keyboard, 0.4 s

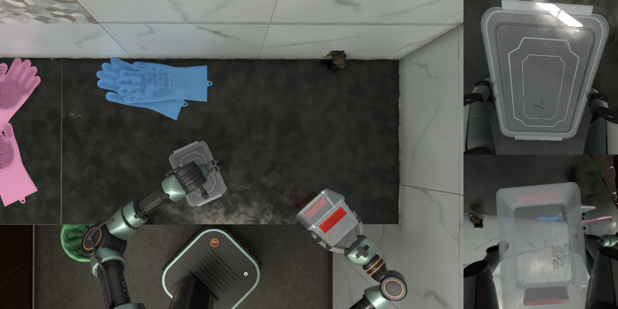R 316 1025 -200, -63 37 69, -74 0 -67, 109, tips 0 -61 147, 12 63 147, -12 66 148. L -104 1180 -61, 0 100 0, -91 0 -41, 126, tips 0 80 142, 12 -76 145, -12 -77 145. Camera 1198, 1 100 0, 100 -1 0

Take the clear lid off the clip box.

R> x15 L> d1 f1 thumb 0 23 -7 index 0 -19 -6 middle 0 -18 -6
